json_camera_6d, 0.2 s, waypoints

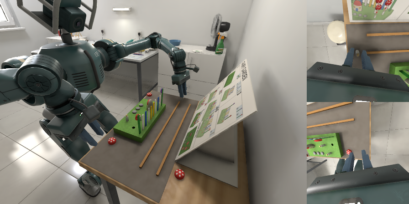R -163 99 403, 20 71 67, -29 70 -66, 24. L 167 -45 799, 20 90 38, -65 41 -64, 24. Base. Camera 432, 0 -84 -54
{"right": {"position": [-0.163, 0.099, 0.403], "rotation": [0.937, 0.062, -0.343, -0.286, 0.699, -0.655], "gripper": 0.024}, "left": {"position": [0.167, -0.045, 0.799], "rotation": [0.736, 0.115, -0.668, -0.647, 0.410, -0.643], "gripper": 0.024}, "base": [0.000, 0.000, 0.000]}

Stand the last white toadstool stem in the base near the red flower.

{"right": {"position": [-0.163, 0.099, 0.403], "rotation": [0.937, 0.062, -0.343, -0.286, 0.699, -0.655], "gripper": 0.024}, "left": {"position": [0.167, -0.041, 0.801], "rotation": [0.735, 0.114, -0.668, -0.648, 0.409, -0.643], "gripper": 0.024}, "base": [0.000, 0.000, 0.000]}
